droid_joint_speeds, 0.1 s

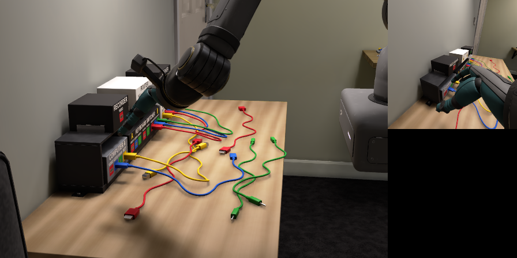R joints -15 47 23 99 87 -70 13, 559 133 918, 71 1 -71, 11 -99 10, 39, tips 13 4 106, 13 74 105, 5 37 62. Torso joints 580. Base. Camera 283 1009 1165, 17 -95 -28, -98 -17 -1

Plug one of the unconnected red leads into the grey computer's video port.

[-0.08, -0.08, -0.19, 0.40, -0.64, 0.07, 0.09, 0.63, 0.003, 0.030, 0.000, 0.002, -0.040, 0.001, 0.000, 0.000, 0.000, 0.000, 0.000, 0.000, 0.00]
